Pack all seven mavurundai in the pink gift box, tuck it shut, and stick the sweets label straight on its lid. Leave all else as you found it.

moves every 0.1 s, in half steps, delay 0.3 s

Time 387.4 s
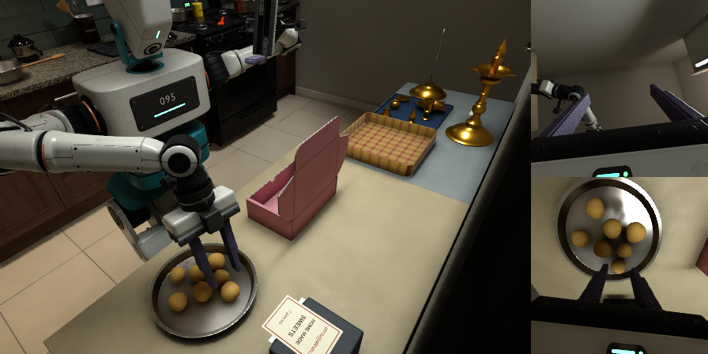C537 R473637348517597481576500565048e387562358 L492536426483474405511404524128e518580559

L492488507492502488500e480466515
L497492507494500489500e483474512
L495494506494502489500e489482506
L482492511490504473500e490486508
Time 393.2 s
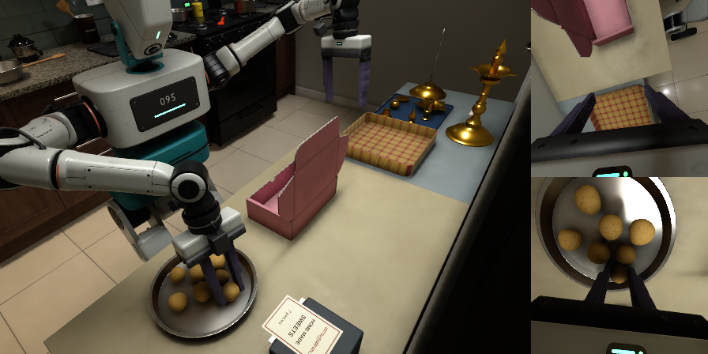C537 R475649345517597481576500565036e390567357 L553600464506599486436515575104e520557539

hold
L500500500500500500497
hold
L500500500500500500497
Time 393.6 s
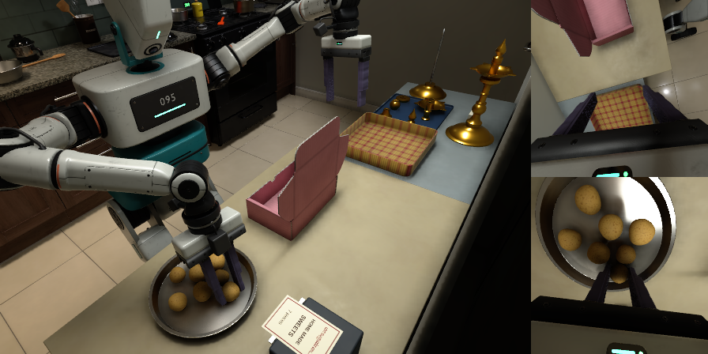C537 R475649345517597481576500565036e390567357 L553600464506599486436515575098e520557539

hold
L500500500500500500497
hold
L500500500500500500497
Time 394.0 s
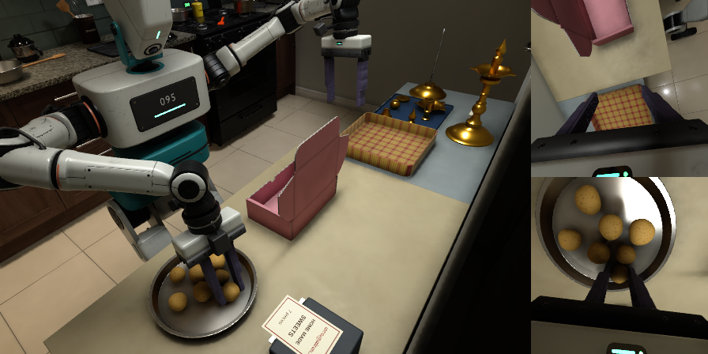C537 R475649345517597481576500565036e390567357 L553600464506599486436515575092e520557539

hold
L500500500500500500497
hold
L500500500500500500497
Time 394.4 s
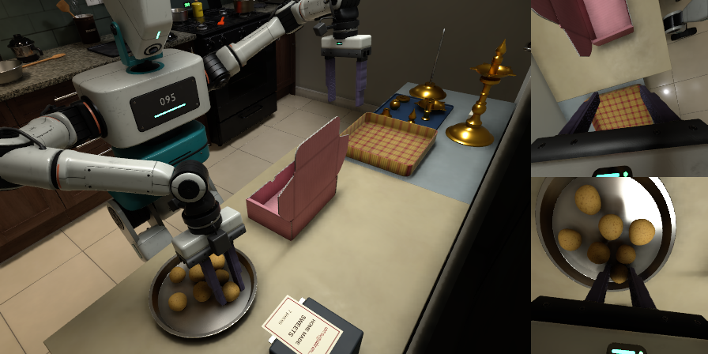C537 R475649345517597481576500565036e390567357 L553600464506599486436515575086e520557539

hold
L500500500500500500497
hold
L500500500500500500497
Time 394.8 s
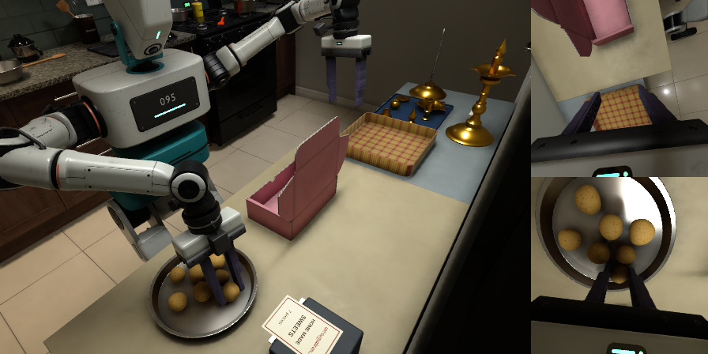C537 R475649345517597481576500565036e390567357 L553600464506599486436515575080e520557539

hold
L500500500500500500497
hold
L500500500500500500497
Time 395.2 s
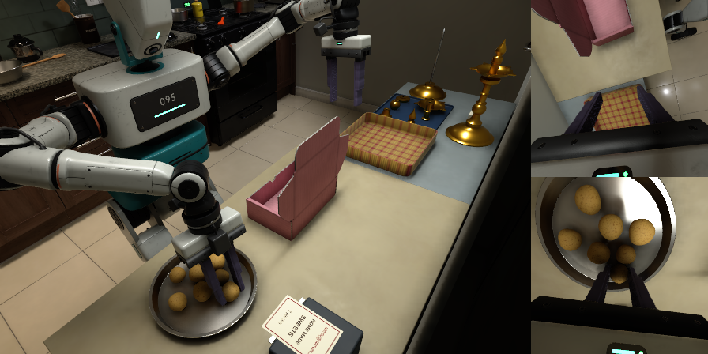C537 R475649345517597481576500565036e390567357 L553600464506599486436515575074e520557539

R497490501
R491452509 L500500500500500500497
R492418523
R506416545500498500500e501456518 L499498502500500500497
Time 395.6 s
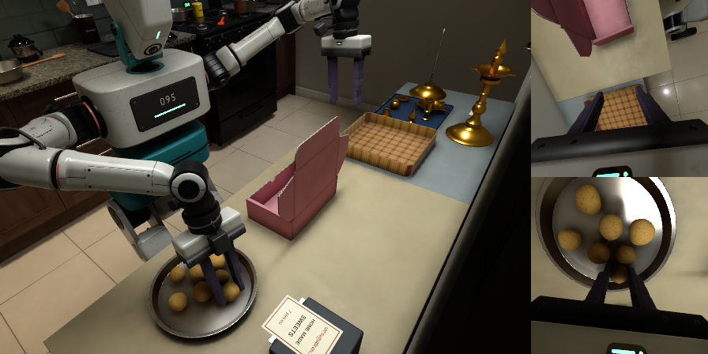C537 R475648345517597481576500565036e390567357 L553600464506599486436515575068e520557539

R523434564500496500500e522458523 L500500500
R544464577500494500500e546474525 L500500500500500500497
R556488583500492500500e562486528 L500502500
R560500585500492500500e568490534 L502500501500500500497
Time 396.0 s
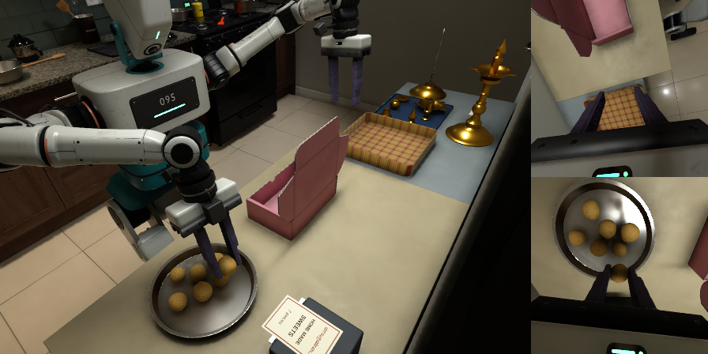C537 R476631354517597481575500566036e390558360 L553600464506599486436515575062e520557539

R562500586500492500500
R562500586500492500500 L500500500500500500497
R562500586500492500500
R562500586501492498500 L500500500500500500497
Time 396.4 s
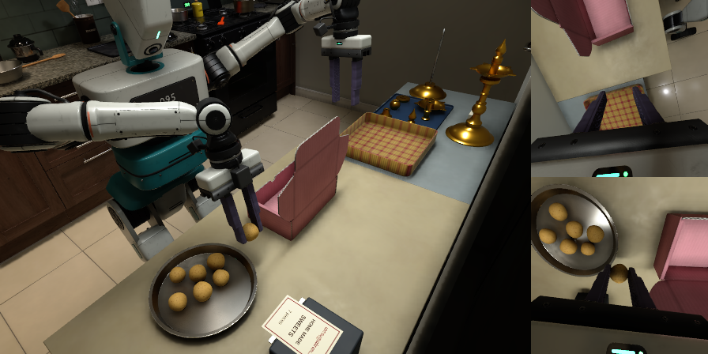C537 R489630373518597481571500571036e405556368 L553600464506599486436515575056e520557539

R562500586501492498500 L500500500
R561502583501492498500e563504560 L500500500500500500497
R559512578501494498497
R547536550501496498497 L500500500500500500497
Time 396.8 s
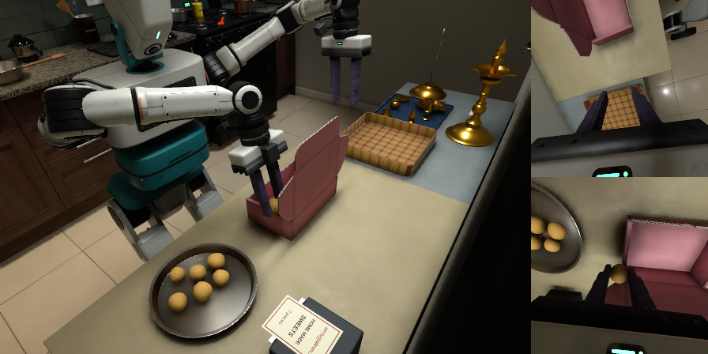C537 R503630392519597483566501575035e420557378 L553600464507599486436515575050e520557539

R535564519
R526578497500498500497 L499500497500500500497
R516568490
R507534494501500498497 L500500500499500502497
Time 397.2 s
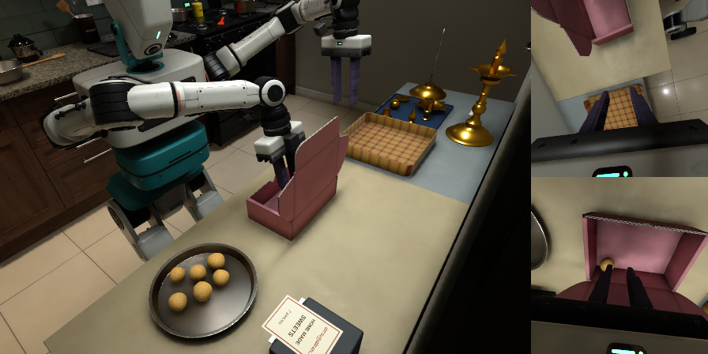C537 R514638404519597484564500577030e431562388 L553600464507599486436515575044e520557539

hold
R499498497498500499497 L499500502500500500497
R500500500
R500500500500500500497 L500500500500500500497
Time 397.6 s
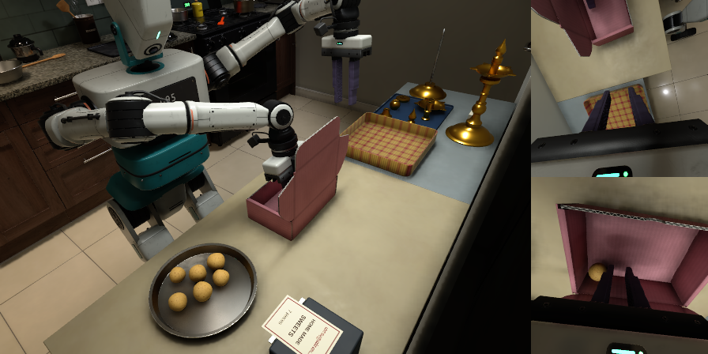C537 R516647402520597484564500577025e433568388 L553600464506599486435515575038e520557539

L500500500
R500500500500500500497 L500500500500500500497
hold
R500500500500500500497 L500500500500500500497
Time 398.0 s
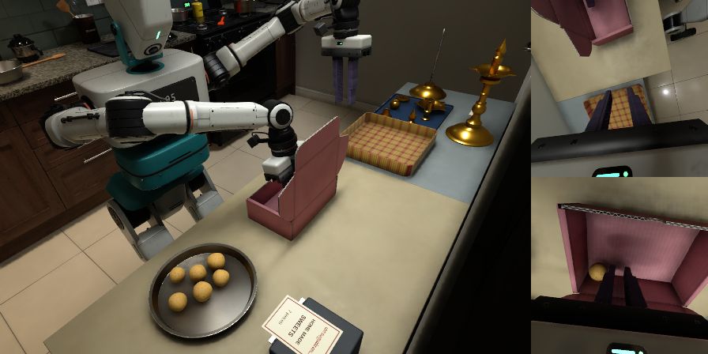C537 R516647402520597483564500577019e433567388 L553600464506599486436515575032e520557539

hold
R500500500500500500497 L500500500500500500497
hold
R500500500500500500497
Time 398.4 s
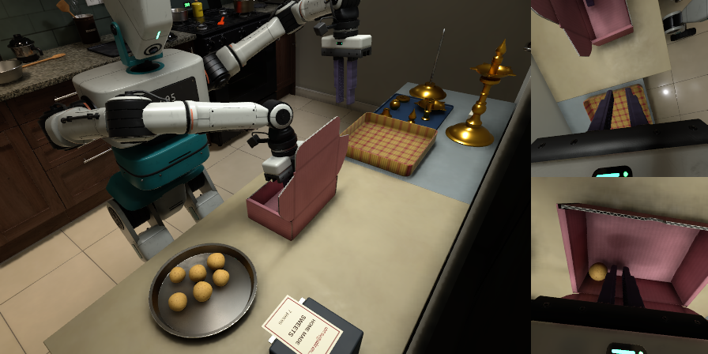C537 R516647402520597483564500577013e433568388 L553600464506599486435515575026e520557539

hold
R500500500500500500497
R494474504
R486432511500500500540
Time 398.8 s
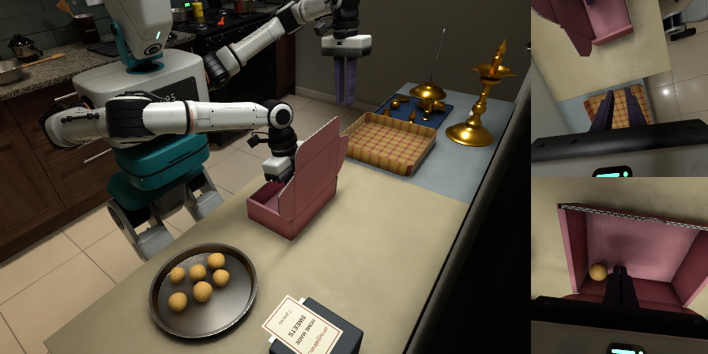C537 R516647402520597483564500577003e433568388 L553600464506599486435515575023e520557539

R466420502500500500540
R443440485500498500540
R426468464500498500534
R417488451501498503500
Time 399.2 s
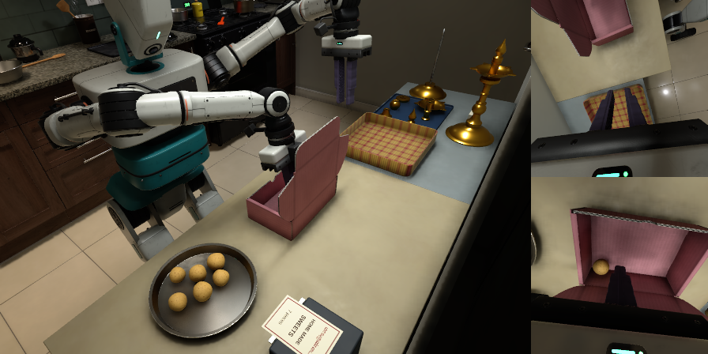C537 R512635403520596483564500577010e430561387 L553600464506599486435515575023e520557539

R413498445501496503500e420484439
R411502444e414486443
R411502446500498500500e412494448
R411504444501498503500e412502453
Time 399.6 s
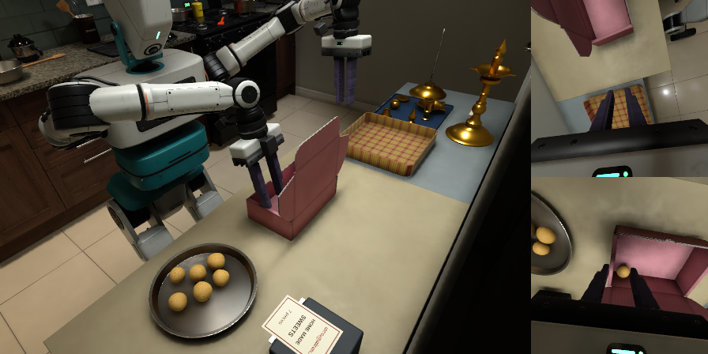C537 R495631394521596484562500579044e413555374 L553600464506599486435515575023e520557539

R413504445501496503500e409506458
R413502445e406508465
R413502445499498502500
R413502445499498502500
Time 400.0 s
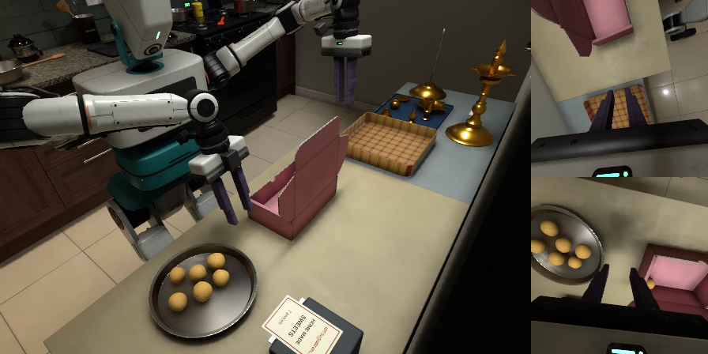C537 R475631382522596484560500580044e392555363 L553600464506599486435515575023e520557539

R413502445501498503500
R412502446501496503500
R425516448e414530496
R444538454499498502500
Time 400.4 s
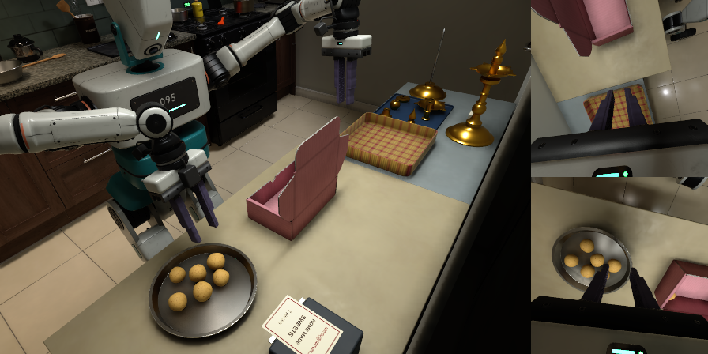C537 R456631370522596485558499581044e370560357 L553600464506599486435515575023e520557539

R466538469
R486518487
hold
hold
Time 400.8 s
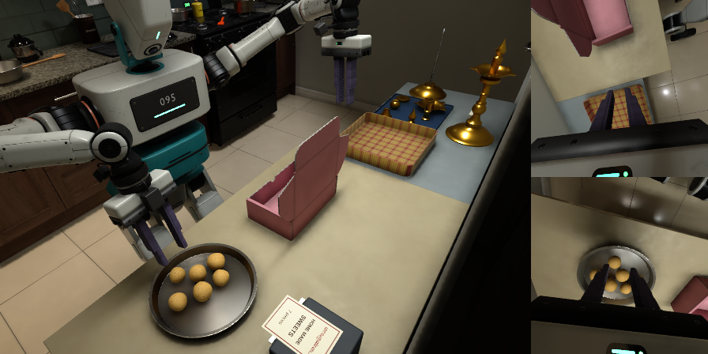C537 R443637360522597486556500583044e355567356 L553600464506599486435515575023e520557539

R501504498
R504530491
R508554488
R509552491
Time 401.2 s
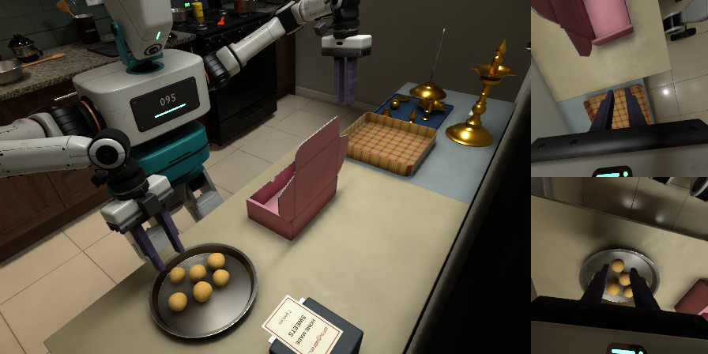C537 R443638360521597485556500583044e355567356 L553600464506599486435515575023e520557539

R510536493500500500497
R506520496
R503508499
R500502500501500498497
